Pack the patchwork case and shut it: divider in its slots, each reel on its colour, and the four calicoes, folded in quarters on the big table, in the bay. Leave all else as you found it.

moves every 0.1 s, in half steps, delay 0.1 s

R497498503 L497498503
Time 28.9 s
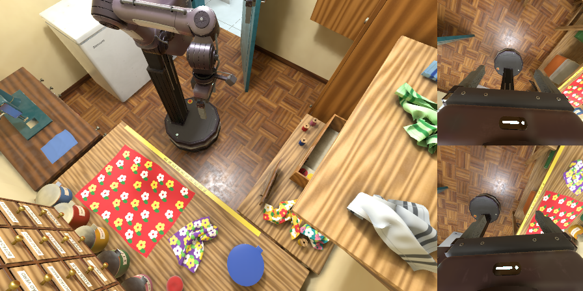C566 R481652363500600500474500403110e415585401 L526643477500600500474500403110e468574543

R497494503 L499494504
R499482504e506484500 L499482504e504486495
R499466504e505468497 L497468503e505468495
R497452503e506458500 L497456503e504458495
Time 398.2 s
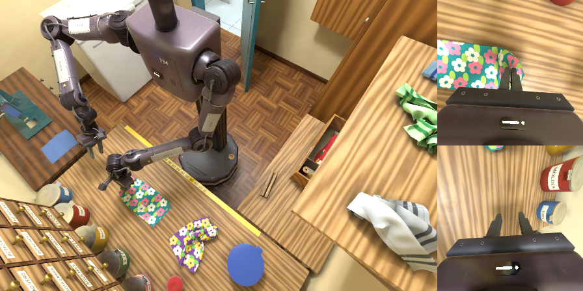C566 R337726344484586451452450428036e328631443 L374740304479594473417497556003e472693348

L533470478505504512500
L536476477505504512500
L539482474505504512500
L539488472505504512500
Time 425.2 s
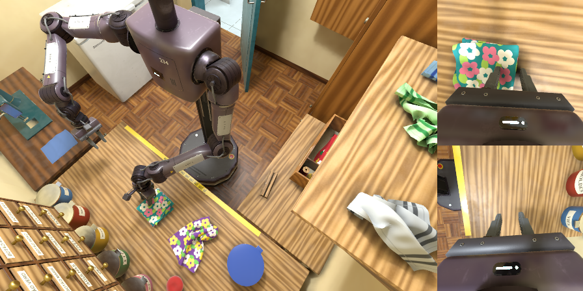C566 R344718355515594471445483418036e329629446 L397753292483592465421509561043e491694342

hold
hold
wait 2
R506498500 L504500501
hold
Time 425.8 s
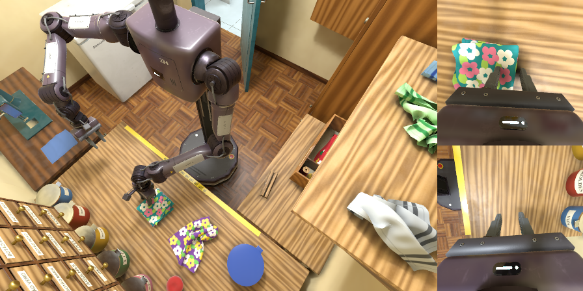C566 R344718355515595471445483418036e329629446 L397753292483592465422509561043e491694342

hold
hold
L502500499
L502502499
hold
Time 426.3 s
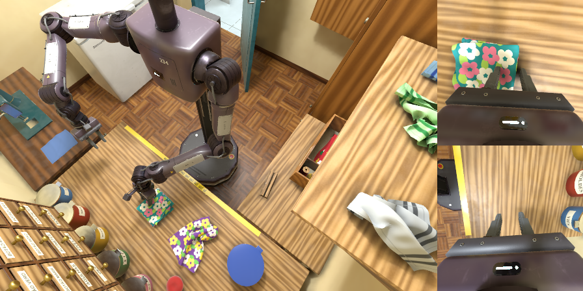C566 R344718355515595471445483418036e329629446 L397753292483592465421509561043e491694342

L502500501
L502502501
hold
L504500501
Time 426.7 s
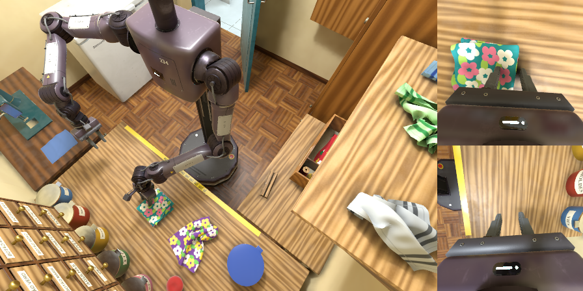C566 R344718355515595471445483418036e329629446 L397754292483592465422509561043e491694342

L504502501
L504502499500500500489
L507500496
L510500494500500500479
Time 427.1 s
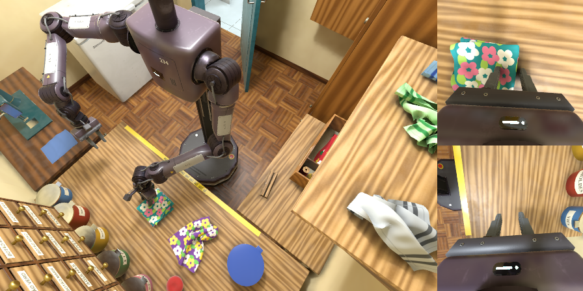C566 R344718355515595471445483418036e329629446 L397754292483592465422509561043e491694342

L512500493
L512500493500500500468
L510500493
L512502493500500500491
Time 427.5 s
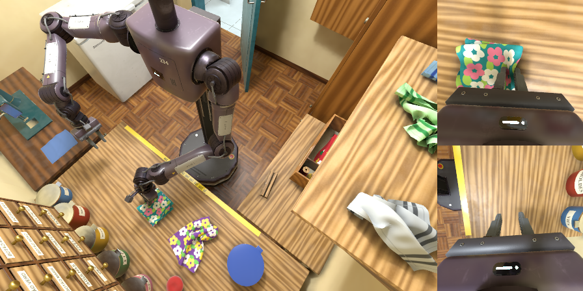C566 R344718355515595471445483418036e329629446 L399754290483592465422508562012e492694342

L512504493500500500494
L510506494
hold
hold
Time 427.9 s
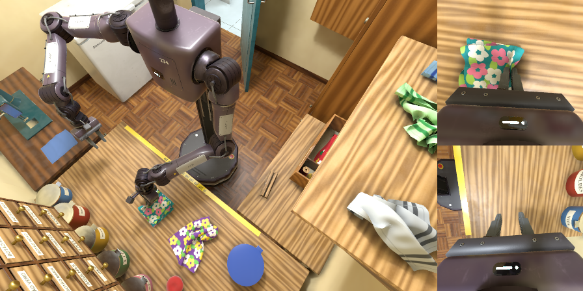C566 R344718355515594471445483418036e329629446 L400754289482592465422508562006e493694342

hold
L506506500500500500490
hold
L504506499
hold
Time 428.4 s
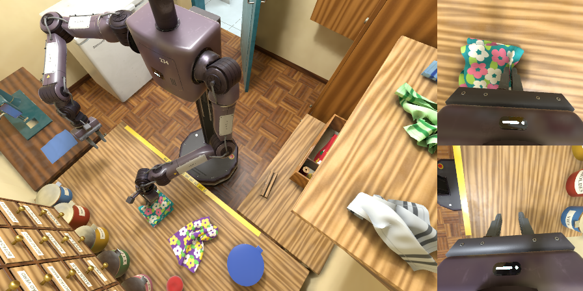C566 R344718355515595471445483418036e329629446 L401754289482592465422508562005e494694342

hold
L504496499
L507490498502500501500
L507480496
R504498501 L507470496501500502500
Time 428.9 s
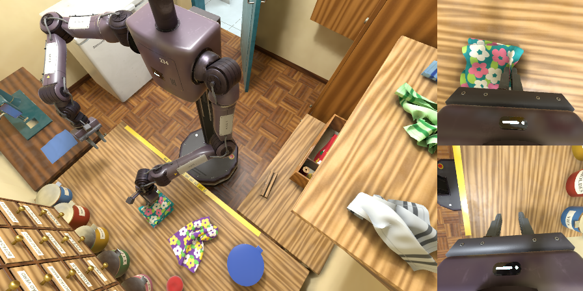C566 R344718355515595471445483418036e329629446 L401753289482592466422508562004e494695342

L507460496
L509458498501500502500
L509462498501500502500
L507468498501500502500
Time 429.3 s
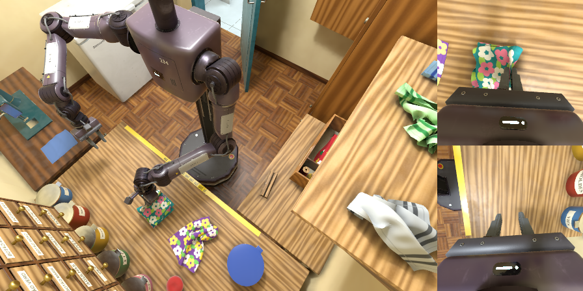C566 R344718355515595471445483418036e329629446 L403745288481592467422506562004e494696345

L505476497
L505484497
L502492499499500502500
L502496501
